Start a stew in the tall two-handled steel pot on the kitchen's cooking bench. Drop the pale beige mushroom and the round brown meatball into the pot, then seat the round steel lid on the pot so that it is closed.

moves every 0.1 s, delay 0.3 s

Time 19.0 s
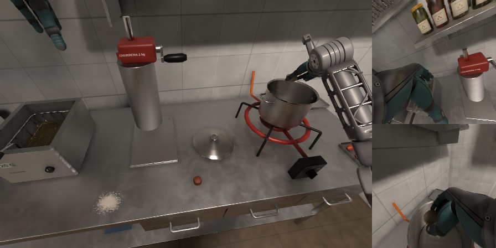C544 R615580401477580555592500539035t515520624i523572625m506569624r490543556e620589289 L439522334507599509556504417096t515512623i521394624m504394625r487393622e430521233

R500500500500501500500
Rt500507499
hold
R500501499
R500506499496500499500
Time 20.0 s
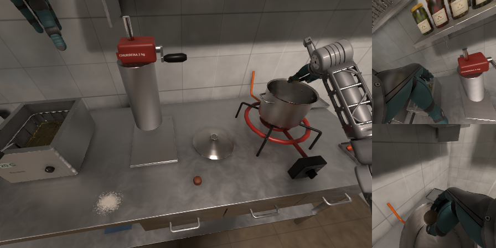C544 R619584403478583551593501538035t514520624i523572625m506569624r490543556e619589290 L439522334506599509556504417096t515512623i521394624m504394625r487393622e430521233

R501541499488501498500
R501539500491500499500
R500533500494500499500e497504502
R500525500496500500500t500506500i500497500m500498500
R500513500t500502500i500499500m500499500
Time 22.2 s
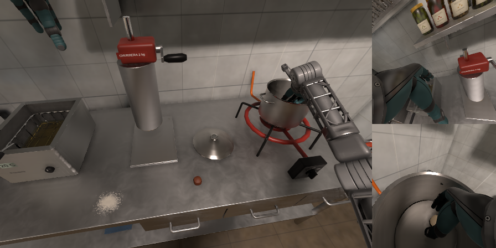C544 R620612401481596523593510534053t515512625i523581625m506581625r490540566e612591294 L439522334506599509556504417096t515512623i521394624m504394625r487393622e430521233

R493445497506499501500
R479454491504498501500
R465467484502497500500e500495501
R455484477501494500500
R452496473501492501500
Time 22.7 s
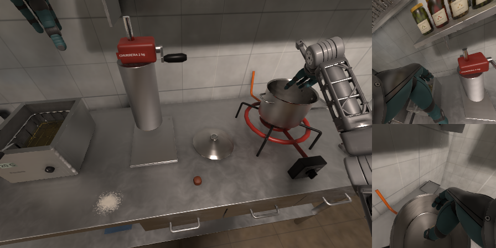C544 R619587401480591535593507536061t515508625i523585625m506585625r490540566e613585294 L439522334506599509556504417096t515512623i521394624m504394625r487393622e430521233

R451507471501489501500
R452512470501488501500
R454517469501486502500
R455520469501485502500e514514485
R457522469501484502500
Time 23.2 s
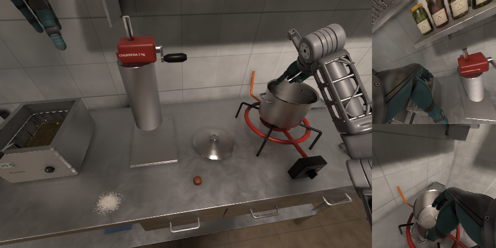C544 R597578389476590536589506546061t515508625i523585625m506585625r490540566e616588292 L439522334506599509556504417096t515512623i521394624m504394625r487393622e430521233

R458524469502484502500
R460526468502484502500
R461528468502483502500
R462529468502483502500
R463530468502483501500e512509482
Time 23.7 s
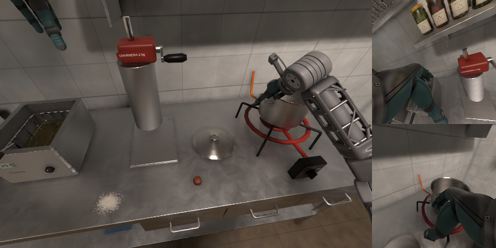C544 R574588374465588532574505567061t515508625i523585625m506585625r490540566e622596284 L439522334507599509556504417096t515512623i521394624m504394625r487393622e430521233

R464531468502484501500e512508482
R466532468502484502500
R467533468502485502500
R468534468501485502500
R469536468501486501500
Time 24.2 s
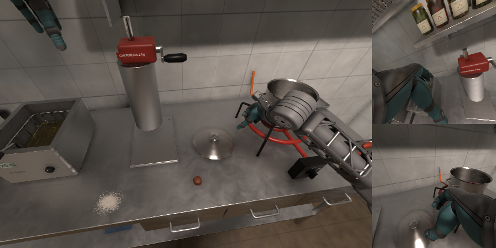C544 R554603357456586524551503586061t515508625i523585625m506585625r490540566e629602275 L439522334507599509556504417096t515512623i521394624m504394625r487393622e430521233

R470537468502488501500
R471539468501489501500
R472540469501491501500
R475542471501494501500
R477541474e492521488
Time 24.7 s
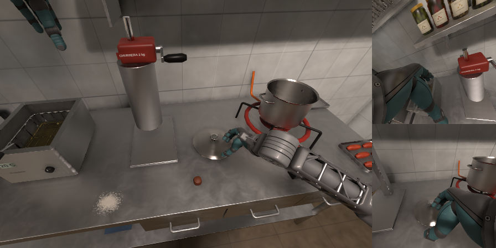C544 R538621341449585514529501596061t515508625i523585625m506585625r490540566e631609267 L439522334507599509556504417096t515512623i521394624m504394625r487393622e430521233

R482535481
R488527489
R494516496
hold
R500500500500499500500
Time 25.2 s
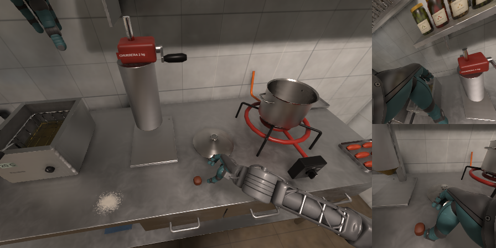C544 R525641327447584511520500598061t515508625i523585625m506585625r490540566e628619260 L439522334506599509556504417096t515512623i521394624m504394625r487393622e430521233

hold
hold
R494508501t500505499i500496500m500495500
R489517502t500504500i500498500m500498500
R485523503t500504500i500496500m500496500
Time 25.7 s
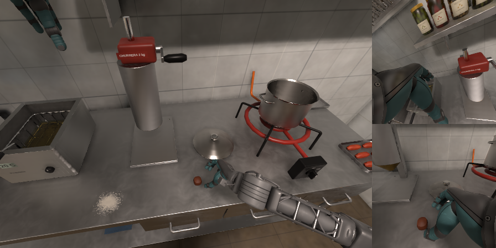C544 R523645326447584510519500598061t515508625i523585625m506585625r490540566e627621259 L439522334506599509556504417096t515512623i521394624m504394625r487393622e430521233

R485523502t500504500m500499500
R487521503t500499500i501500500m500500501
R489517502t500504500i500498500m500498500
R494510501t500499500i500499500m500499500
Ri500499500
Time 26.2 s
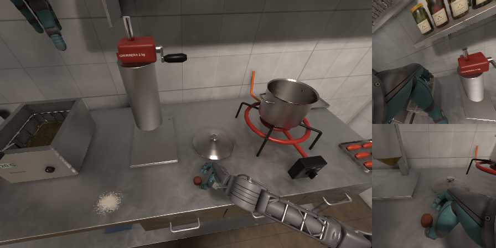C544 R518653327447584510519500598052t515513624i523581625m506581625r490540566e622627258 L439522334506599509556504417096t515512623i521394624m504394625r487393622e430521233

hold
R500500500
Rt500505500i500495500m500495500
hold
Ri500495500m500495500
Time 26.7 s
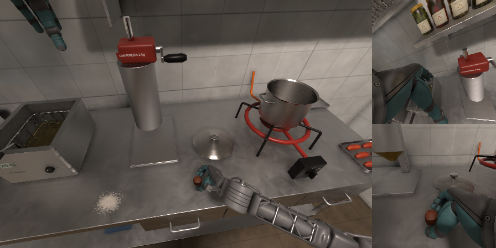C544 R515658327447584510519500598051t515513624i524580625m506580625r490540566e618631258 L439522334506599509556504417096t515512623i521394624m504394625r487393622e430521233

Rt500504500i500495500m500495500
Rt500504500i500495500m500495500
Rt500504500i500495500m500495500
Rt500504500i500495500m500495500
Rt500504500i500495500m500495500
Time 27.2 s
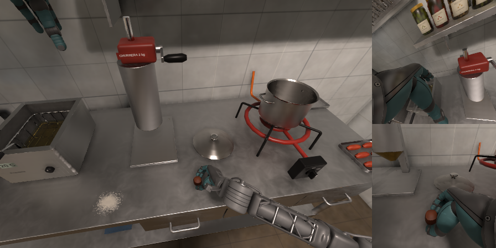C544 R515658327447584510519500598038t515519624i524573625m506573625r490540566e618631258 L439522334506599509556504417096t515512623i521394624m504394625r487393622e430521233

Rt500499500i500501500m500498500
Rt500505499i500499499m500499499
Rt500510498i499497499m500498499r500500498
Ri499496499r500500497
Ri499495500m500496499
Rt501507499r500500497
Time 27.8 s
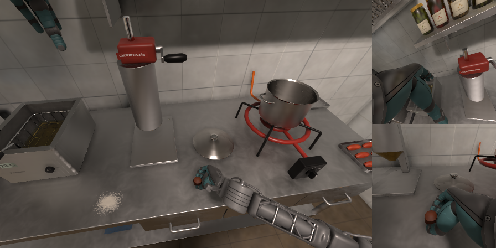C544 R515658327447584510519500598032t515522624i524569625m506569625r490540566e618631258 L439522334506599509556504417096t515512623i521394624m504394625r487393622e430521233

Ri500495499r500500497
Rm500496499
Rt501508499i500495499m500495499r500501497
R500498501t501509498
R503487503r500501497
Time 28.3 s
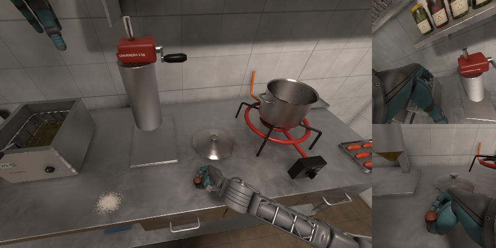C544 R515658327447584510519500598029t515524624i524567625m506568625r490540561e618631258 L439522334506599509556504417096t515512623i521394624m504394625r487393622e430521233

R506474506e505489511
R513462513500501500500i499495499r500501498e508483515
R520456520499503500500e510480516
R525455524499505500500e510479515
R527458525499507500500
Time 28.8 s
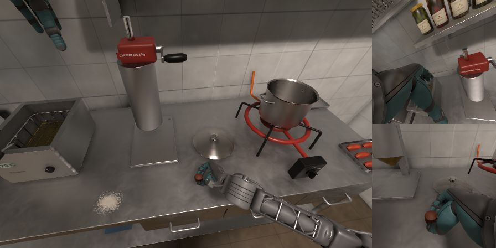C544 R517651329447584510519500598027t515525624i524567626m506567625r490542557e619629260 L439522334506599509556504417096t515512623i521394624m504394625r487393622e430521233

R529460527499509499500
R531462528499510499500
R532464530499511499500
R533465529498512500500
R533466530498513500500e500484514
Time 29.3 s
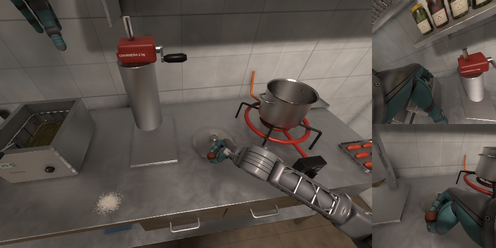C544 R530629341449584515530502595027t515525624i524566625m506567625r490542556e624619267 L439522334506599509556504417096t515512623i521394624m504394625r487393622e430521233

R534466530498513499500
R534467531498513499500
R534468530498514499500
R535469531499514499500
R536470531499514499500
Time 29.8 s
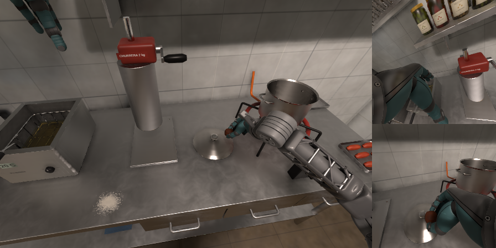C544 R548612357453585523550504586026t515525624i524566625m506567625r490542556e624612274 L439522334506599509556504417096t515512623i521394624m504394625r487393622e430521232

R536471531498514500500
R536471531498514500500
R537471532499514499500
R537473532499514499500t500508499r500501500
R537474532499513499500t500509498i499495498m500495498
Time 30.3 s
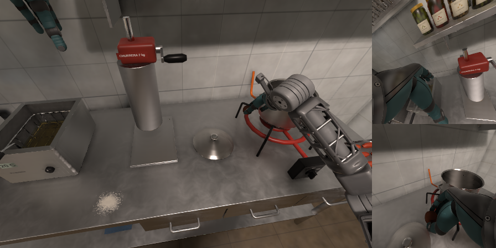C544 R566596372460586530570507571026t515525624i524566625m506567625r490542556e620605282 L439523334506599509556504417096t515512623i521394624m504394625r487393622e430521233

R538476532499512499500t500510498
R540477533499511499500t500511498i499494499m500494498
R540480534499510500500
R541484534499509500500
R542491534500508499500
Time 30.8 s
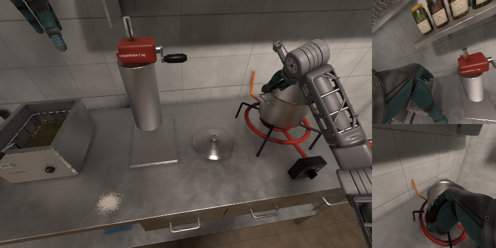C544 R586583389468588536584508554026t515525624i523566625m507566625r490543556e614595291 L439522334506599509556504417096t515512623i521394624m504394625r487393622e430521233

R541504533500506499500
R537518530
R526535521500501499500e501501500
R514546511499500500500e507512495
R506551504497499500500
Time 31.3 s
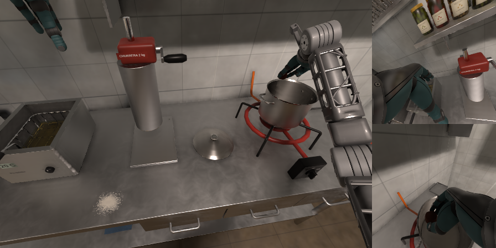C544 R607579406473589538590510542025t515525624i523566626m507566625r490543556e606584299 L439522334506599509556504417096t515512623i521394624m504394625r487393622e430521232

R501548502496499500500
R500547501494499500500
R500544501494499501500
R500535500495499501500t502511498
R500523500497499500500t501508499i500496499m499496499
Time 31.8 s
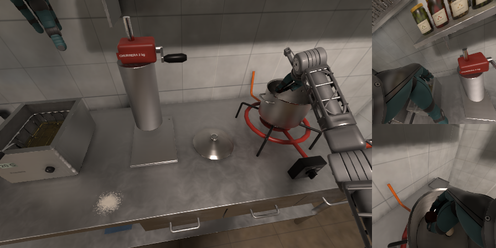C544 R613601410473590533590511542025t515525624i523565626m507566625r490543556e606588298 L439522334506599509556504417096t515512623i521394624m504394625r487393622e430521233

R500512500t500503500i500499500m500499500
Rt500499500i500501500m500501500
Rt500497500i500503500m501503500
Rt500495500i500505500m500505500
Rt500487499i500515499m500514499r500498504
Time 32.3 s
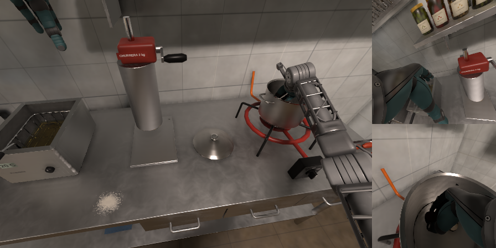C544 R613615410472592527589515543026t515524625i524566626m506566625r490543556e605592298 L439522334506599509556504417096t515512623i521394624m504394625r487393622e430521233

Rt500491500i500512500m500512500r500499505
Rr500499505
Rm500502500r500499505
Rr500499504
Rr500499504
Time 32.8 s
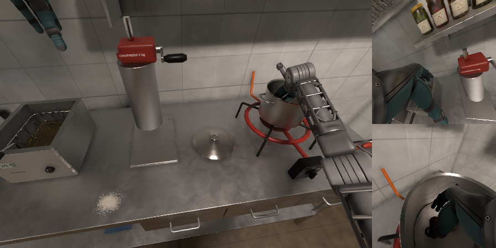C544 R613615410472592527589515543052t515513624i524580625m507580625r490542560e605592298 L439522334506599509556504417096t515512623i521394624m504394625r487393622e430521233

hold
hold
R500488500502500500500t500496500i500505500m500505501
R500474500504501500500
R500458500506501500500m500504500
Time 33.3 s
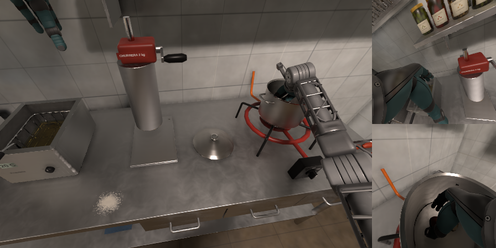C544 R613615410472592527589515543053t515513625i524581626m507581625r490540566e605592298 L439522334506599509556504417096t515512623i521394624m504394625r487393622e430521233

R499450499506502499500
R498444498506502499500
R494445497505501499500
R480454492504499500500e499488503
R465467485502498500500e501496500
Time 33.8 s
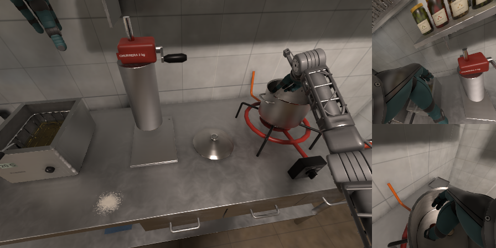C544 R613597410473590535590510542061t515509625i524586626m507586625r490540566e606589298 L439522334506599509556504417096t515512623i521394624m504394625r487393622e430521233

R455484478501496500500e503509497
R450496475502494501500e505518494
R450507472502493501500e508523491
R451511471502492501500
R453516470503491500500
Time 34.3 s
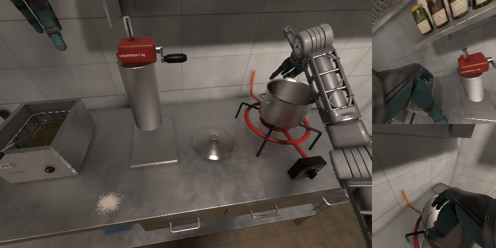C544 R598579403473588539589508545061t515509625i524586626m507586625r490540566e606585298 L439522334506599509556504417096t515512623i521394624m504394625r487393622e430521233

R455520469503490501500
R458525468503490501500
R460528469503490501500
R463532471503490501500e512520483
R466537473502491501500e512518482
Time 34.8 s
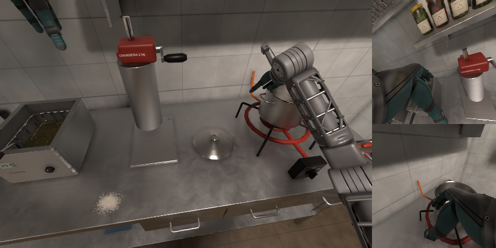C544 R574586388466585540581505558061t515509625i524586626m507586625r490540566e610597293 L439522334506599509556504417096t515512623i521394624m504394625r487393622e430521233

R470542477502491500500
R473547482503492500500
R477552488502493501500
R481554494502494501500
R484554500502495500500e501516487
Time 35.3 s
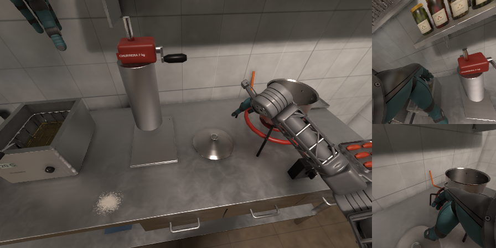C544 R556604375460583538571502571061t515509625i524586626m507586625r490540566e616607284 L439522334507599509556504417096t515512623i521394624m504394625r487393622e430521233

R486551503501497500500
R489541504
R492529504
R496516503
hold
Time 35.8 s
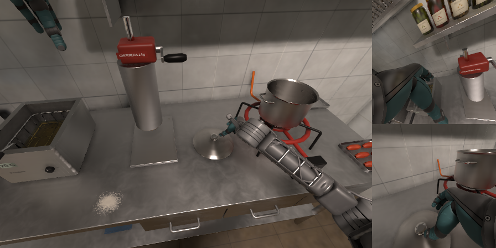C544 R546631373456582537565500576061t515509625i524586626m507586625r490540566e617617277 L439522334506599509556504417096t515512623i521394624m504394625r487393622e430521233

hold
hold
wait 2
R495508504t500503500i500496500m500496500
R490516507
R487522509
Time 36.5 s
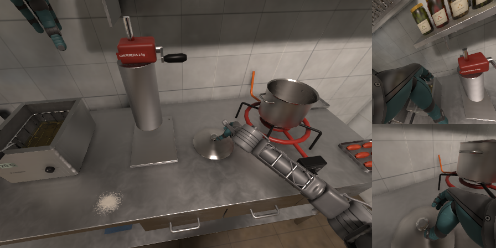C544 R545636374456582537565500576061t515509625i524586626m507586625r490540566e615620276 L439522334506599509556504417096t515512623i521394624m504394625r487393622e430521233

R488522510t501505500m500498500r500500499
R490520509t500499500m499500500r500499500
R490516507t500506499i500496499m499496499r500500499
R494509504t500499500i500499500m499500500r500500501
R498504502m500501500
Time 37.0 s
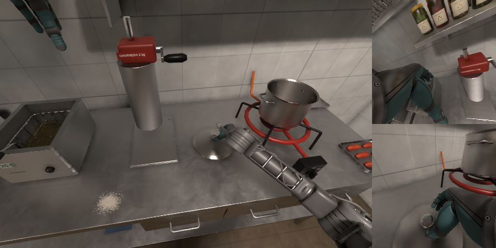C544 R541644378456582537565500576054t515512625i524582626m507582625r490540566e609623277 L439522334506599509556504417096t515512623i521394624m504394625r487393622e430521233

Rt500497500i500502500
hold
hold
hold
Rt500506500i500495500m500495500
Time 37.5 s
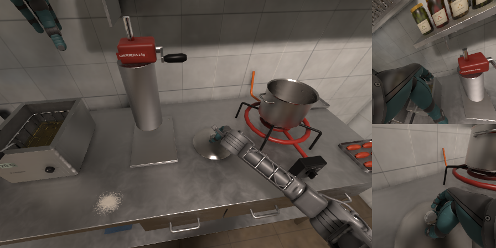C544 R538648380456582537565500576054t515512624i524581625m506582625r490540567e606625278 L439522334506599509556504417096t515512623i521394624m504394625r487393622e430521233

hold
Ri500495500m500495500
Rt500504500i500495500m500495500
Rt500504500i500495500m500495500
Rt500504500i500495500m500496500
Rt500499500i500495500m500496500
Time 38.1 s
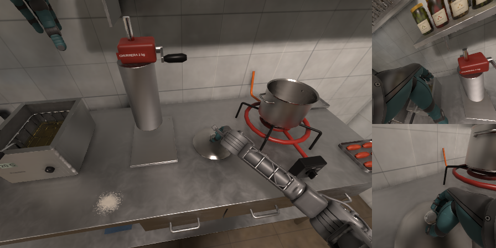C544 R538648380456582537565500576043t515518624i524576625m506576625r490540567e606625278 L439522334506599509556504417096t515512623i521394624m504394625r487393622e430521233

Ri500501500m500496500
Ri500501500m500496500
Rm500495500
Rt500504500i500498500m500499500
Rt501509499i500496499m500498499r500500498
Rt501511498i499495499m500497498r500500497
Ri499495499m500496498r500500497
Rt500511498i499494499m500495498r500500497
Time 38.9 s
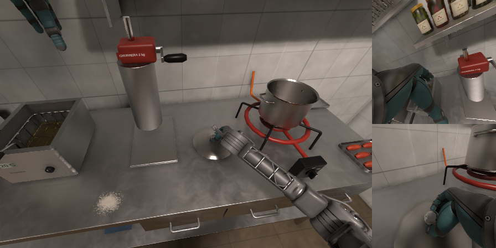C544 R538648380456582537565500576036t515519625i524572625m506568625r490540566e606625278 L439522334506599509556504417096t515512623i521394624m504394625r487393622e430521233

Rt501513498i499493499m500494498r500500497
Rr500500497
Rt501514497i499492498m500493498r500500497
Rr500501497
R500492500
R501480500r500501498e503492505
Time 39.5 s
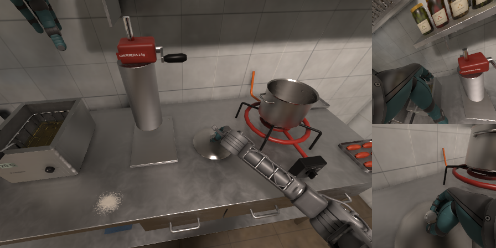C544 R538649380456582537565500576033t515521624i523571625m506568625r490540561e606625278 L439522334506599509556504417096t515512623i521394624m504394625r487393622e430521233

R501464501t502515497m500493498r500501498e503488509
R502450502500501500500t502516497e501486513
R503443502500503500500t502518496i499491498m500492497r500501499e497485515
R504440503500504500500t503520496i499490498m500491497e495484517
R506441503500505500500e493482518
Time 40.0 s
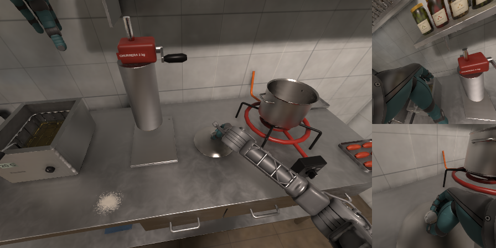C544 R538642380456582537565500576032t514521624i523570625m506567625r490542557e607623279 L439522334506599509556504417096t515512623i521394624m504394625r487393622e430521233

R509441504500506500500i499489498
R512442505500507500500
R515444507500507500500
R519446508500508500500
R525448509500508500500
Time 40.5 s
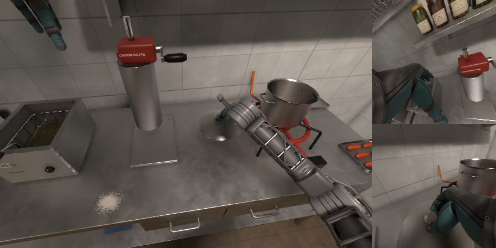C544 R541612381459582541570500571031t515522624i524571625m506567625r490543556e604614288 L439522334506599509556504417096t515512623i521394624m504394625r487393622e430521233

R532453511500509500500e500474512
R539458513500509500500e505474509
R544465514500509499500e508477505
R548470513501508499500
R550474513501508500500
